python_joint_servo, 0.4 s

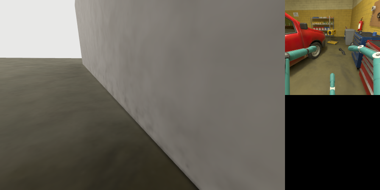R joints 134 17 -112 137 37 -100 -116, 606 52 1183, 98 -1 -17, -9 -86 -49, 103, tips 0 -58 199, 50 29 200, -50 29 199. Torso joints 252. Base. Camera 299 -1407 898, -55 -77 -32, -82 57 2
arm.servo_j([2.333, 0.301, -1.959, 2.384, 0.643, -1.740, -2.032])
arm.gripper.move(0.103)
arm.move_thumb(0.000, -0.058, 0.199)
arm.move_index(0.050, 0.029, 0.200)
arm.move_middle(-0.050, 0.029, 0.199)
torso.move(0.252)
base.move(0.000, 0.000, 0.000)

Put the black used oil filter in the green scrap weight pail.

arm.servo_j([2.333, 0.300, -1.958, 2.385, 0.644, -1.742, -2.031])
base.move(0.097, -0.002, -0.066)
